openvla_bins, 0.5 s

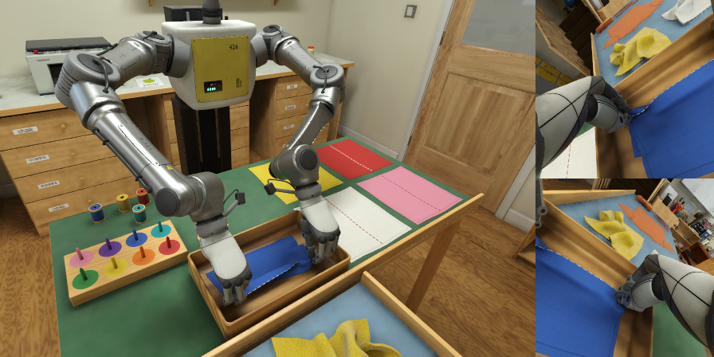R -68 245 655, -3 84 55, 54 48 -69, 0, tips 18 45 134, 25 50 135, 8 54 135, -11 51 131. L 113 189 757, -4 84 55, -54 -48 69, 0, tips 19 -50 133, 23 -63 134, 8 -54 135, -11 -55 132. Base. Camera 1360, 4 -84 -55

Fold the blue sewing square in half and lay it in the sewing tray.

128 129 128 128 128 128 1 127 123 132 130 134 132 128 132 130 128 130 128 128 129 128 128 128 128 0 127 134 133 128 126 129 128 124 129 128 126 128 128 128 128
